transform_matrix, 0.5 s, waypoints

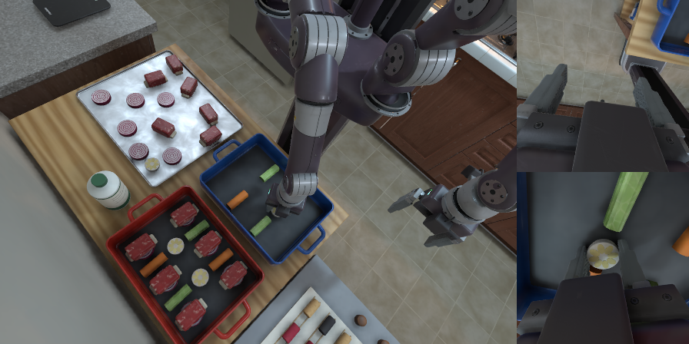R 354 205 24, 0 0 -100, 50 -86 0, 42. L 216 446 231, 0 0 -100, 1 -100 0, 94. Base. Camera 638 256 774, -38 -21 -90, -72 67 15
right matrix: 0.863 0.505 -0.001 0.354 0.505 -0.863 -0.004 0.205 -0.003 0.003 -1.000 0.024; gripper: 0.042
left matrix: 1.000 0.012 -0.004 0.216 0.012 -1.000 -0.002 0.446 -0.004 0.002 -1.000 0.231; gripper: 0.094
base: 0.000 0.000 0.000

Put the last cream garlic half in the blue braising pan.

right matrix: 0.863 0.505 -0.001 0.354 0.505 -0.863 -0.006 0.205 -0.004 0.005 -1.000 0.030; gripper: 0.057
left matrix: 1.000 0.012 -0.003 0.216 0.012 -1.000 -0.001 0.446 -0.003 0.001 -1.000 0.231
